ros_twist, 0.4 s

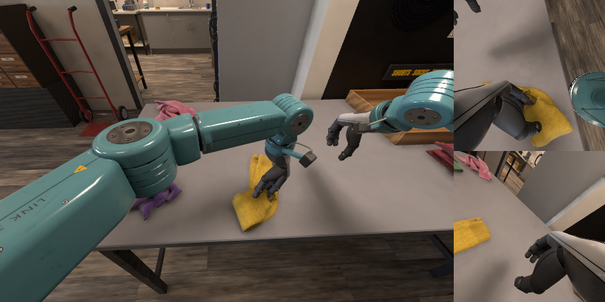R 550 -304 952, 0 0 -100, 100 1 0, 42, tips 15 18 124, 21 76 125, 4 75 126. L 455 -91 876, -38 55 -75, -43 61 67, 26, tips 15 -26 124, 21 -67 125, 4 -67 125. Base. Head 0 43. Camera 188 0 1279, 73 0 -68, 0 -100 0

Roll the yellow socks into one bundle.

right_twist: {linear: {x: 0.000, y: 0.000, z: 0.000}, angular: {x: 0.00, y: 0.00, z: 0.00}}
right_gripper: {position: 0.042}
right_thumb: {thumb_x: 0.000, thumb_y: 0.000, thumb_z: 0.000}
right_index: {index_x: 0.000, index_y: 0.000, index_z: 0.000}
right_middle: {middle_x: 0.000, middle_y: 0.000, middle_z: 0.000}
left_twist: {linear: {x: 0.009, y: 0.010, z: 0.090}, angular: {x: -0.49, y: -0.35, z: -0.02}}
left_gripper: {position: 0.026}
left_thumb: {thumb_x: 0.000, thumb_y: 0.000, thumb_z: 0.000}
left_index: {index_x: 0.000, index_y: 0.000, index_z: 0.000}
left_middle: {middle_x: 0.000, middle_y: 0.000, middle_z: 0.000}
cmd_vel: {linear: {x: 0.000, y: 0.000}, angular: {z: 0.000}}
head: {pan: 0.00, tilt: 0.00}
